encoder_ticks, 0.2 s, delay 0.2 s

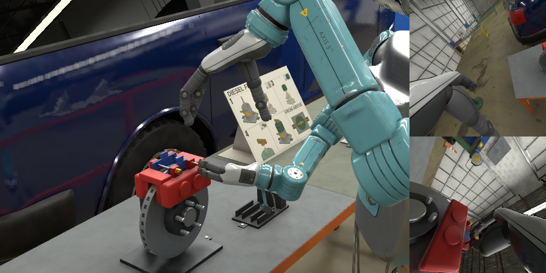R joints 29 34 -72 105 -75 -69 33, 504 -172 286, 82 -57 4, 51 77 39, 1, tips 17 39 123, 24 54 125, 4 56 124. L joints 102 63 -47 107 83 -110 39, 419 343 608, 0 0 -100, -100 0 0, 96, tips 15 12 123, 21 -106 124, 4 -106 125. Torso joints 411. Base. Camera 377 1236 923, 8 -93 -36, -100 -7 -4
2376,2439,1228,3241,1190,1259,2424,1,17,39,123,24,54,125,4,56,124,3209,2760,1517,3268,2988,792,2487,96,15,12,123,21,-106,124,4,-106,125,411,0,0,2048

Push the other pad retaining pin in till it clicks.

2397,2450,1245,3206,1205,1288,2456,0,18,62,112,21,41,120,5,44,118,3209,2756,1515,3264,2986,793,2486,96,15,12,123,21,-106,124,4,-106,125,410,0,0,2048
